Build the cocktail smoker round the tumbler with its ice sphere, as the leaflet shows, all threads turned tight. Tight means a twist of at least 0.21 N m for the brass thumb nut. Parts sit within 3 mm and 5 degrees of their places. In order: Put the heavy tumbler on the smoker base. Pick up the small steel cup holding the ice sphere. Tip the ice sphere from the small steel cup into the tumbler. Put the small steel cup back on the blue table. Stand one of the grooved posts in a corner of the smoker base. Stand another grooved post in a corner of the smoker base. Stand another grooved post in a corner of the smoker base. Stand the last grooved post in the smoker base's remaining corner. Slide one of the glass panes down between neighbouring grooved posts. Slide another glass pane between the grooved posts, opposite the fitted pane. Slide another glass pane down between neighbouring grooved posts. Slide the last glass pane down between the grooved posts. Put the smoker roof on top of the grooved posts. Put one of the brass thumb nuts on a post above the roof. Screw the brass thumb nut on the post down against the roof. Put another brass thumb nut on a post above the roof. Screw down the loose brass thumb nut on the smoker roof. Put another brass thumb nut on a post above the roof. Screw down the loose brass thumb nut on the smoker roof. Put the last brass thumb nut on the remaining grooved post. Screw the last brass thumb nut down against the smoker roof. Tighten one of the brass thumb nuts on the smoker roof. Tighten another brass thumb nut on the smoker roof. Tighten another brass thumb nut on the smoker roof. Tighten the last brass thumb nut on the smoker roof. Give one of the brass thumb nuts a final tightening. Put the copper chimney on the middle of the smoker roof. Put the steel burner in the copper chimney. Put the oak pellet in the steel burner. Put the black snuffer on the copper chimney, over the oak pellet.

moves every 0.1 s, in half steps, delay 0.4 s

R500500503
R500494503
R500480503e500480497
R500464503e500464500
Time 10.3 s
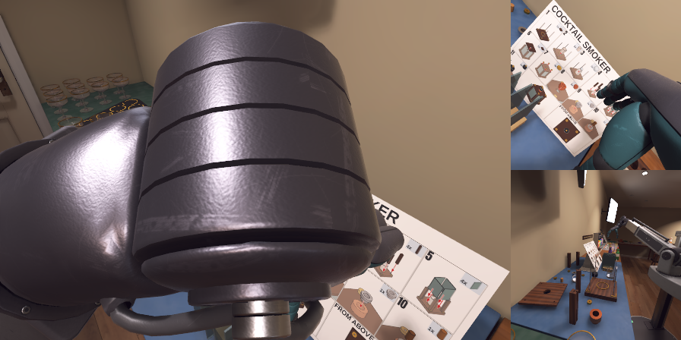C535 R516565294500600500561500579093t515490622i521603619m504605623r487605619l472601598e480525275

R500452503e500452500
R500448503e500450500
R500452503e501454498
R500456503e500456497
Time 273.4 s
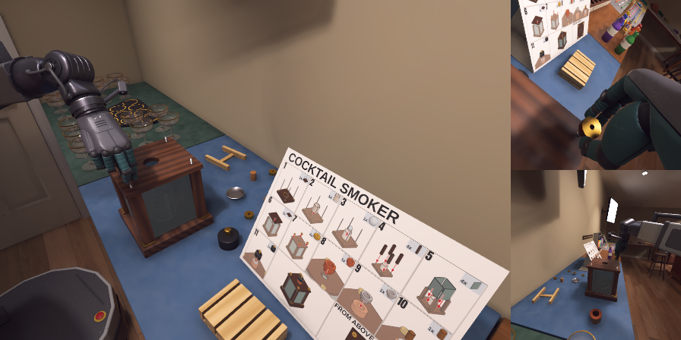C535 R431591380501600500567499426020t514528622i524563623m506562622r492529564l483531556e385545402

R497508500
R497510500
R499510502
R500510503
R500500503t503520493i498488497m500492497
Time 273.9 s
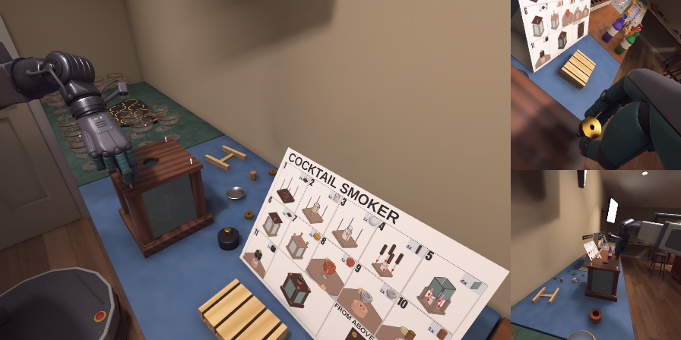C535 R431592380501600500567499426020t514528622i524563623m506562622r492529564l483531556e384546402

R500494503t504521492i498487496m499491496
hold
hold
hold
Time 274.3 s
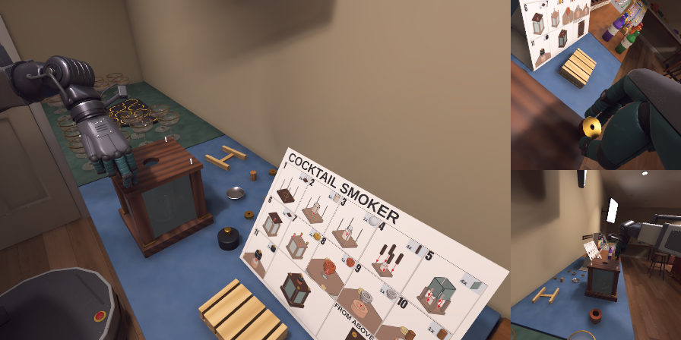C535 R431594379501600500567499426020t514528622i524563623m506562622r492529564l483531556e384547402

hold
R500492503t502519494m500492497
R500486503t502517495i498488497m501493498
R500488503
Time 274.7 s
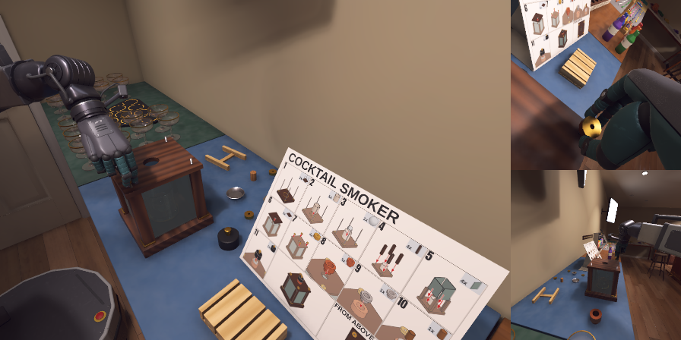C535 R431593380501600500567499426019t515529622i524564623m505562622r492529564l483531556e384546402

Ri498489497
hold
hold
R502502501
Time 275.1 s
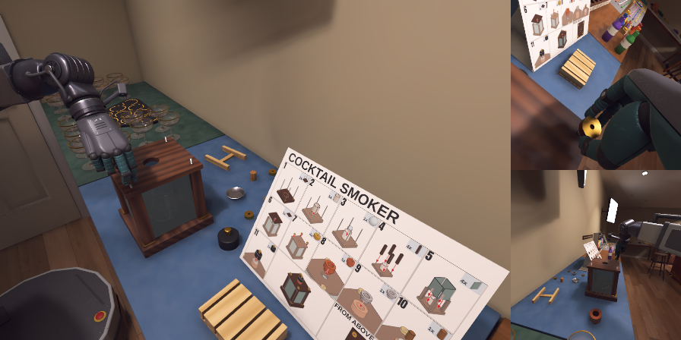C535 R431592380501600500567499426020t515528622i524563623m506562623r492529564l483531556e384545402

R503506502
R503508502
R502510501
R502510501
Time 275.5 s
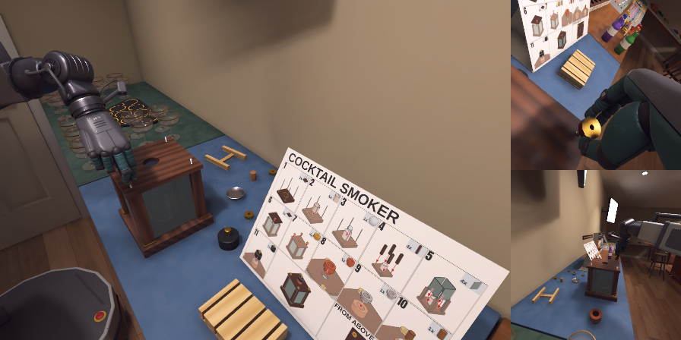C535 R431591380501600500567499426020t515528622i524563623m507562623r492529564l483531556e384545402

R500510503
R500510503
R500510503
R500510503
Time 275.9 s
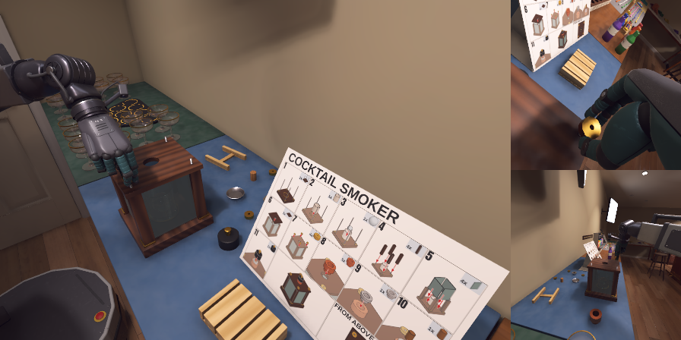C535 R431593379501600500567499426020t515528622i524563623m507562623r492529564l483531556e385547402

hold
R500500503t503519493i498489497m499492496
Rt504522492i498487497m499491496
Ri498487496
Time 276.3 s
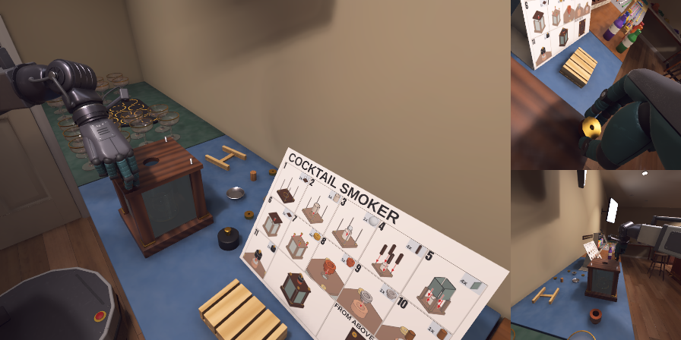C535 R431596379501600500567499426020t514528622i524563623m507562623r492529564l483531556e385549402

hold
hold
hold
R503500502500504500500
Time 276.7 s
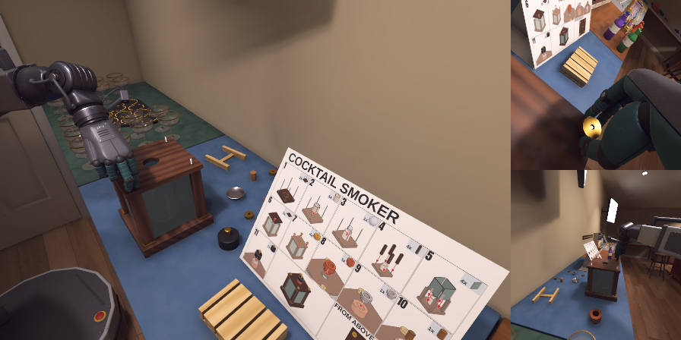C535 R431596379501600500567499426019t515528622i524563623m506562623r492529564l483531556e384549402

R503498502500522500500t503517494i498489497m500493497
R500500503500546500500t504519494m500492497
R500500503500570500500t505521493i497488497m500490496
R500500503500586500500t505524491i497486496m499489495
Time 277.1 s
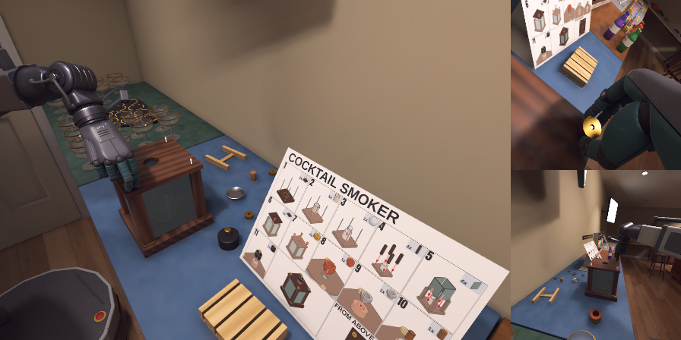C535 R431596379501600500566500425019t514528622i524563622m506562623r492529564l483531556e385549402

R502500504500592500500t505525490
R502500504500592500500
R502500504502594501500i498485495m500488495
R502498504500588503500
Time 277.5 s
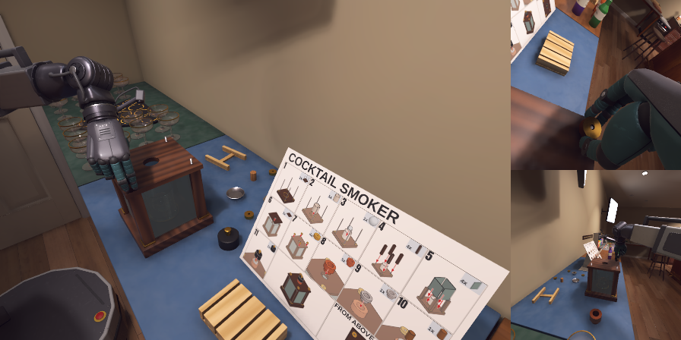C535 R431596379501600500524500403020t514528622i523563623m507562623r492529564l483531556e395548408

R502498504499556502500
hold
hold
hold
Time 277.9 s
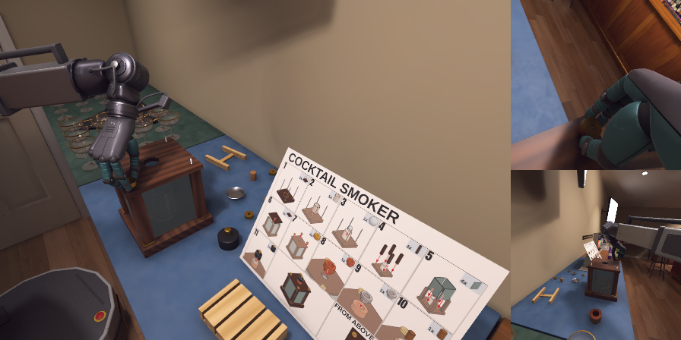C535 R431596380501600500458500409019t514529622i524563623m506562623r492529564l483531556e413548409

R502500501502496501500t503513496i498492498m500494497r500500499
R502500501500484500500t499500500i500499500m499500500r500499500
R503498502500448500500t500499500i500501500m500501500r499500500
R503498502500412500500m500501500r500500499
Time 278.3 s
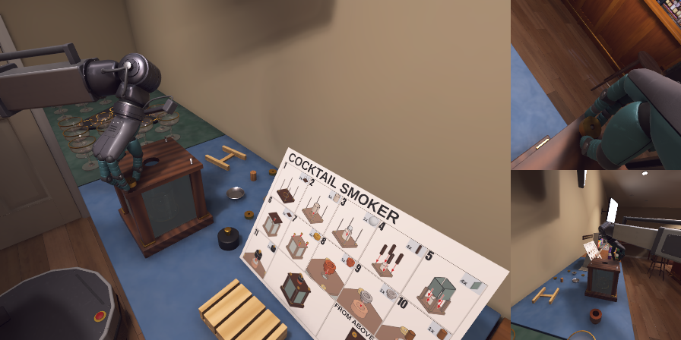C535 R431596380501600499451500413019t514529622i524563622m506563623r492529564l483531556e416548408

R502500501498398499500t501500500i500501500r500501500
R500500503498394499500t500499500i500501500m500500499
R500500503498394499500t500496500i500505500m500505500l500500501
R500500503498394499500t500495500i500506500m500508500r499500503l499500505
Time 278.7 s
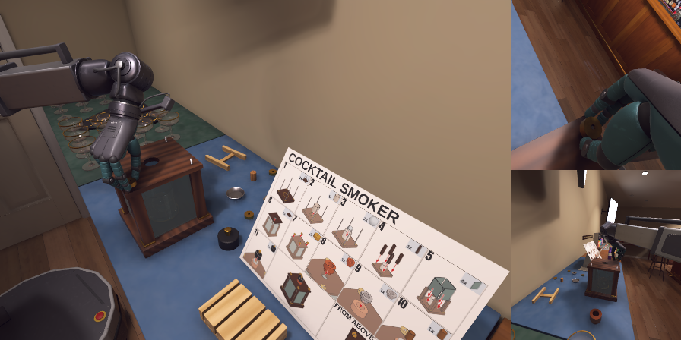C535 R431596380500600500485500401023t514527622i524565623m506565623r492528564l483531556e406548410

R500500503498394499500t501497500r500499506l500499507
R500498503500394500500m500503500r499501509l499501507
R500498503500394500500l500501505
R502498501501396498500i500501500l500500505
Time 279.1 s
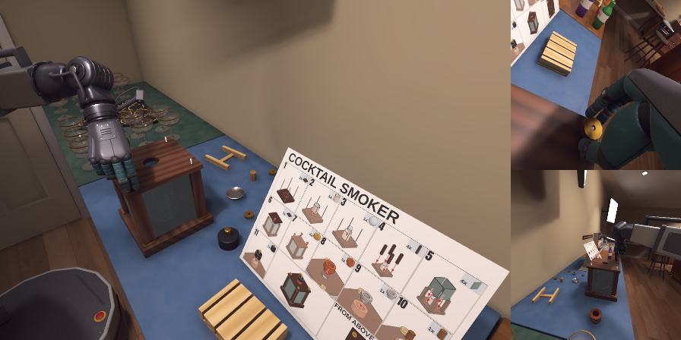C535 R431596380500600500560500420031t514524622i524569623m506569623r492529565l483531557e387549404

R502498501501396498500t500501500r500502504l500501506
R502498501501394498500r500501503l500501502
R500498503502392501500r500501503l500501502
R500498503502400501500l500501502
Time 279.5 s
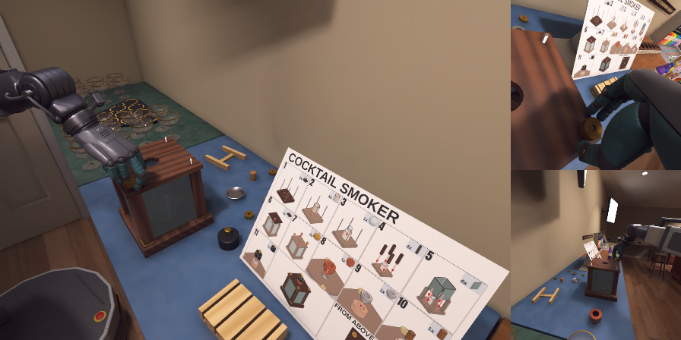C535 R431596380500600499599500486035t515522622i524571623m506572623r491530574l482531565e379548388

R500498503503436500500l500501503
hold
hold
Rl500500501
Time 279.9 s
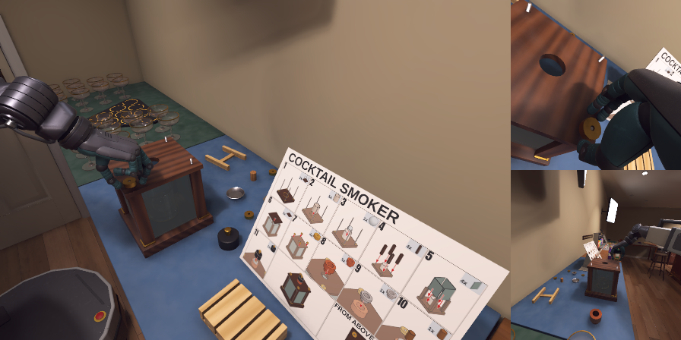C535 R431596380501600498581500559034t515523622i524572623m506572623r491531578l482532568e387548372

hold
hold
hold
R499500504
hold
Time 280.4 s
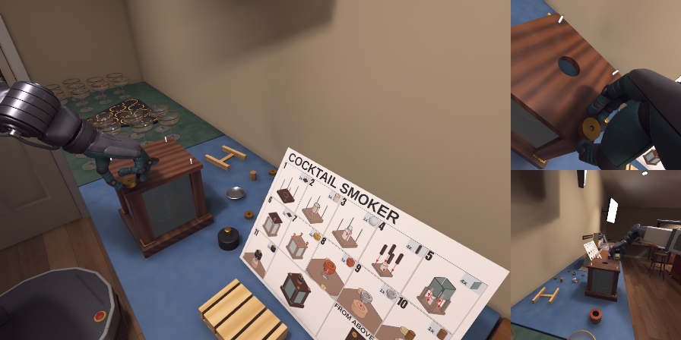C535 R431596380501600500574499567034t515523622i524572623m506572623r491531579l482532570e389548369

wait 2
R502500501t500504500i500498500m500496500
Rt500505500i500496500m500495500
R502498501t500505500m500495500
Rt500500499i500496500m500495500
Rt500499500i500496500m500496500
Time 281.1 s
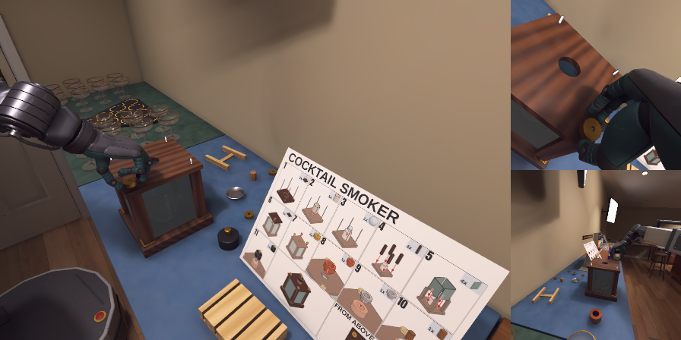C535 R431596380501600500575499567034t515523622i524572623m506572623r491531579l482532570e389548369

R502500504500508500500m500497500
R500500503500546500500t500502500i499501500m500499500r500500499
R499500502500584500500t501509498i499499500m500497499r500500498l501500499
R499500502500604500500t502516496i499496499m500494498r500499496l501499496
